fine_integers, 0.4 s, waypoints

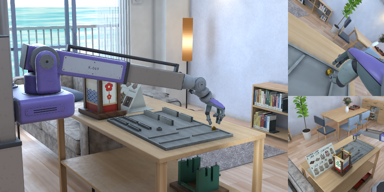R 884 -84 835, 0 0 -100, 98 -17 0, 28, tips 15 26 122, 24 69 123, 6 69 123, -8 31 78, -18 32 71. Base. Camera -507 -1617 1399, 53 82 -21, 84 -54 -1
88407,-8402,83480,-24014,-20170,-3,2810,1508,2605,12190,2405,6905,12313,640,6926,12288,-849,3144,7838,-1849,3189,7057,0,0,0

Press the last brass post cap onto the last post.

88392,-8323,80739,-24066,-20214,-18,2842,1520,2564,12225,2407,6899,12313,640,6928,12242,-936,3135,7784,-1765,3221,7013,7,-4,0
